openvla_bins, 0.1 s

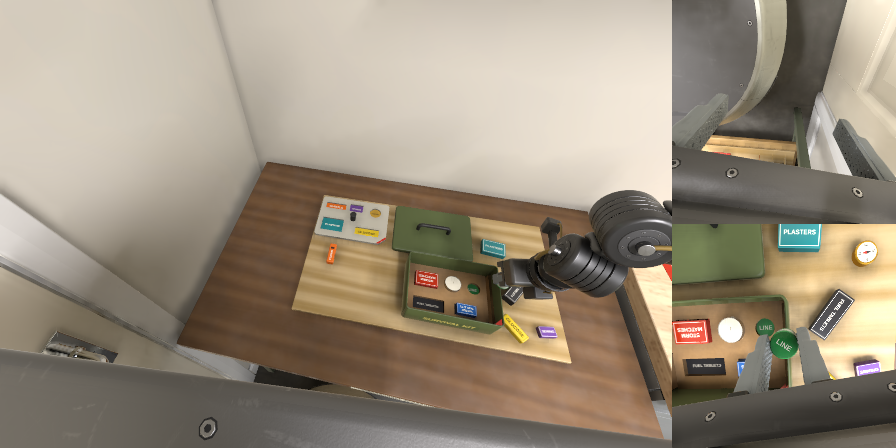R 365 118 638, 1 28 96, 100 3 -2, 27. L -270 643 886, 1 50 87, -94 -28 17, 110. Camera 1519, 0 -57 -82

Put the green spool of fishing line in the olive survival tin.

121 129 130 128 132 134 58 128 128 128 128 128 128 255
